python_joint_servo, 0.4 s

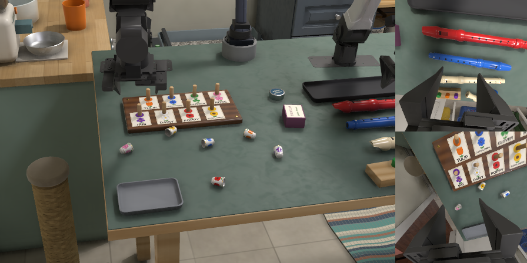R joints 0 28 71 84 89 3, 398 -295 117, -6 2 -100, 5 100 2, 75. L joints 0 26 76 80 88 -1, 396 295 112, -2 -4 -100, 1 100 -4, 75. Camera 1392 -286 678, -82 10 -56, 10 99 3
right.servo_j([-0.002, 0.491, 1.240, 1.469, 1.550, 0.047])
right.gripper.move(0.075)
left.servo_j([-0.005, 0.446, 1.319, 1.400, 1.528, -0.019])
left.gripper.move(0.075)

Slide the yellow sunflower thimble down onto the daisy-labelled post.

right.servo_j([-0.002, 0.480, 1.269, 1.441, 1.552, 0.066])
right.gripper.move(0.062)
